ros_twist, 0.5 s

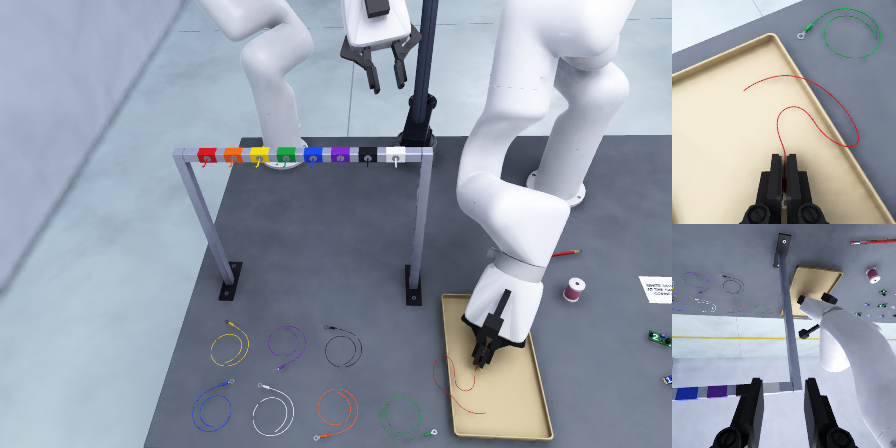R 258 -29 377, 61 33 -72, -40 91 9, 32. L 522 197 33, 58 -17 -80, -29 -96 0, 3. Camera 938 98 796, -63 -22 -75, -26 96 -6

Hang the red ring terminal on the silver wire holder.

right_twist: {linear: {x: 0.000, y: 0.000, z: 0.000}, angular: {x: 0.00, y: 0.00, z: 0.00}}
right_gripper: {position: 0.032}
left_twist: {linear: {x: 0.001, y: -0.011, z: 0.031}, angular: {x: -0.11, y: 0.02, z: 0.04}}
left_gripper: {position: 0.000}
